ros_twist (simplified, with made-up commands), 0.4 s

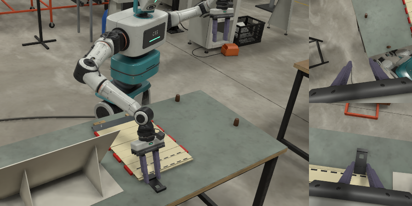R 526 -554 17, 32 -13 -94, -39 -92 -1, 44. L 374 327 323, 15 -9 -98, -50 -87 0, 65. Base. Camera 1064 -1514 1006, -43 75 -50, 84 54 8

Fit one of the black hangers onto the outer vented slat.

right_twist: {linear: {x: -0.010, y: -0.019, z: 0.002}, angular: {x: 0.00, y: 0.00, z: 0.00}}
right_gripper: {position: 0.059}
left_twist: {linear: {x: 0.000, y: 0.000, z: 0.000}, angular: {x: 0.00, y: 0.00, z: 0.00}}
left_gripper: {position: 0.065}
cmd_vel: {linear: {x: 0.000, y: 0.000}, angular: {z: 0.000}}
